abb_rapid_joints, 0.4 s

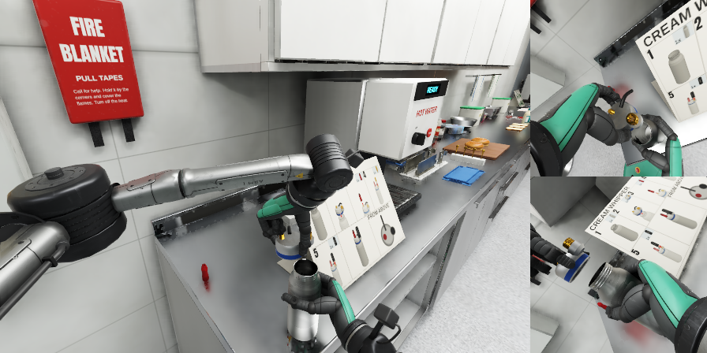R joints 26 24 -50 93 -135 2 -103, 512 93 115, 10 99 -2, 99 -10 1, 42, tips 15 11 124, 21 70 124, 5 67 125, -12 70 121, -28 86 109. L joints 95 28 -85 95 -117 112 -60, 515 106 221, 1 -9 -100, -51 -86 7, 53, tips 15 -12 124, 24 -80 126, 6 -79 125, -10 -43 56, -22 -42 51. Torso joints 344. Base. Camera 108 27 538, 88 28 -38, 29 -96 -1
T_ROB_R: MoveAbsJ [25.8,23.6,-50.0,93.5,-135.1,2.4,-103.3], vmax, fine, tool0;
T_ROB_R: g_MoveTo 41.8;
T_ROB_R: Set_thumb [15.5,11.4,124.1];
T_ROB_R: Set_index [21.2,69.5,124.0];
T_ROB_R: Set_middle [4.6,66.7,125.5];
T_ROB_R: Set_ring [-12.1,70.2,121.2];
T_ROB_R: Set_little [-27.6,85.6,109.3];
T_ROB_L: MoveAbsJ [95.5,27.8,-85.0,94.9,-116.8,112.2,-60.1], vmax, fine, tool0;
T_ROB_L: g_MoveTo 52.5;
T_ROB_L: Set_thumb [15.2,-11.7,124.5];
T_ROB_L: Set_index [23.8,-79.8,125.5];
T_ROB_L: Set_middle [6.3,-78.7,125.4];
T_ROB_L: Set_ring [-10.3,-42.8,55.9];
T_ROB_L: Set_little [-21.8,-41.5,51.3];
Set_torso [343.6];
Set_base [0.0,0.0,0.0];

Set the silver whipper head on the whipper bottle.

T_ROB_R: MoveAbsJ [25.5,23.5,-49.3,94.3,-137.0,3.3,-101.8], vmax, fine, tool0;
T_ROB_R: g_MoveTo 26.7;
T_ROB_R: Set_thumb [15.8,28.2,123.1];
T_ROB_R: Set_index [20.9,58.9,121.6];
T_ROB_R: Set_middle [4.0,57.6,121.8];
T_ROB_R: Set_ring [-11.7,65.6,119.8];
T_ROB_R: Set_little [-27.6,85.0,109.9];
T_ROB_L: MoveAbsJ [102.6,18.9,-96.4,89.3,-109.1,109.8,-55.1], vmax, fine, tool0;
T_ROB_L: g_MoveTo 37.6;
T_ROB_L: Set_thumb [16.2,-35.6,120.4];
T_ROB_L: Set_index [22.5,-67.6,123.3];
T_ROB_L: Set_middle [6.1,-65.4,122.3];
T_ROB_L: Set_ring [-10.5,-43.2,55.6];
T_ROB_L: Set_little [-21.1,-40.6,52.0];
Set_torso [340.1];
Set_base [0.1,0.0,0.0];
